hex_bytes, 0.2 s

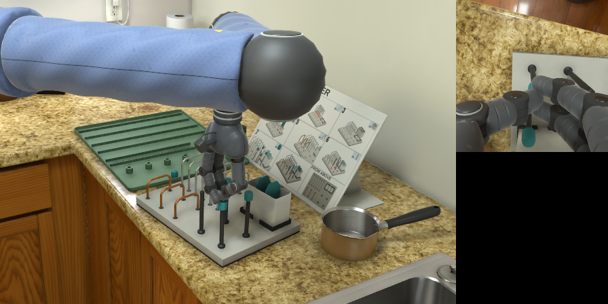R 21 678 1217, 0 100 1, -65 -1 76, 0, tips 0 1 171, 15 9 178, -15 9 177. Base. Camera 839, 2 43 90, 100 -4 0

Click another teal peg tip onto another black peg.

7FA8007E3800800800FF0800800800800800800800800800800800800
